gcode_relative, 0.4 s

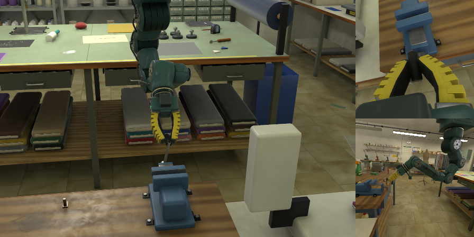R 440 -6 117, 77 -1 -64, 0 -100 2, 13. Base. Camera 1467 -145 656, -90 15 -41, 16 99 1

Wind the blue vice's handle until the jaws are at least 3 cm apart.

G91 G1 X-0.2 Y41.3 Z-67.8 A0.0 B0.0 C0.0 S2.7
